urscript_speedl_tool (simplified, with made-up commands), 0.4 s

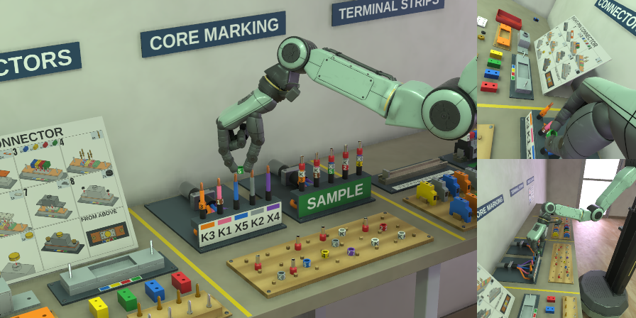R -14 632 1566, 0 100 -4, -100 0 6, 1, tips 20 42 149, 22 70 150, 9 53 77, -13 50 68. Base. Camera 804, -1 37 93, 100 3 0

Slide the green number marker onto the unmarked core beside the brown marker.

speedl(in_tool([-0.069, 0.028, 0.016, 0.01, 0.00, -0.07]), a=5)
rq_move(254)
set_thumb([0.000, 0.000, 0.000])
set_index([0.000, 0.000, 0.000])
set_middle([0.000, 0.002, -0.003])
set_ring([0.000, 0.005, -0.001])
set_base([0.000, 0.000, 0.000])
